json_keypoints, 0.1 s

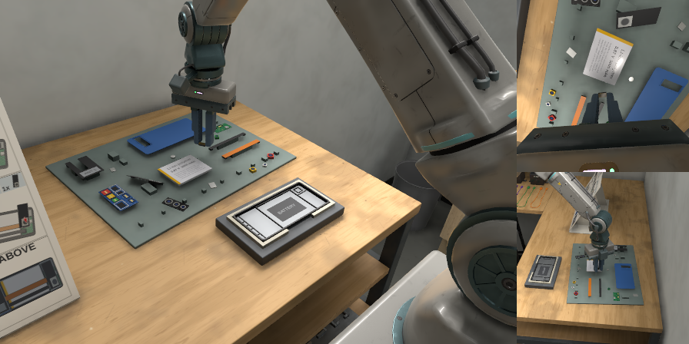R 628 -56 55, 0 1 -100, 86 51 0, 13. Camera 33 378 479, 59 -58 -56, -67 -74 7
{"arm": {"points": [628.4, -57.3, 175.0, 614.2, -64.9, 55.0, 642.6, -47.8, 55.1]}}

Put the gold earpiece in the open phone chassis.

{"arm": {"points": [574.0, -41.4, 178.6, 560.3, -46.5, 58.6, 588.0, -34.4, 58.7]}}
